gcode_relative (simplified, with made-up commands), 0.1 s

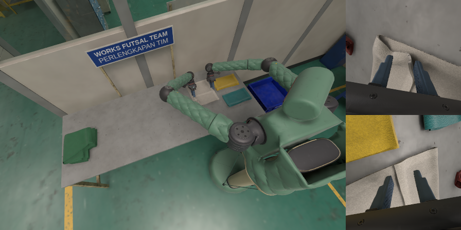R 771 -6 856, -55 0 -84, -84 0 55, 38. L 751 214 855, -54 0 -84, 84 0 -54, 38. Base. Camera -75 601 2160, 46 -7 -88, -33 -94 -9

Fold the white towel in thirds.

G4 P0
